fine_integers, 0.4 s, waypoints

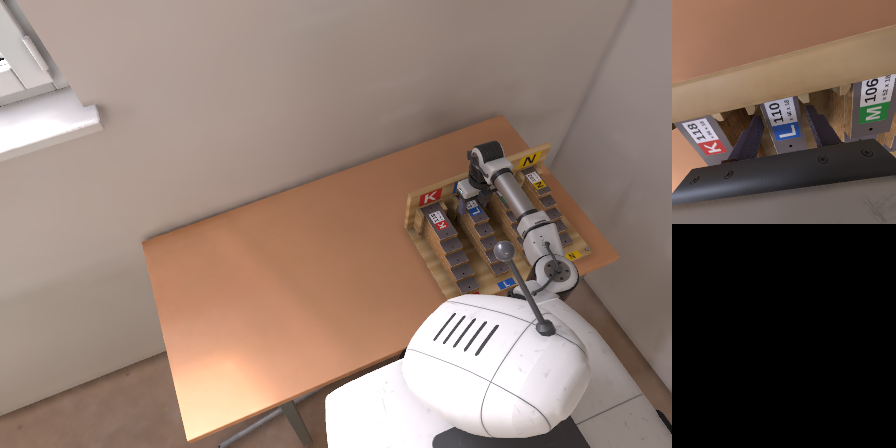R 694 -407 103, -2 0 -100, 1 -100 0, 59. Base. Camera 54 216 1322, 51 -16 -84, -37 -93 -5
69397,-40664,10282,31399,145,-236,5946,0,0,0

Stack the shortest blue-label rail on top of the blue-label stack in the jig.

68740,-40651,16940,31435,184,-274,10330,-2,20,0
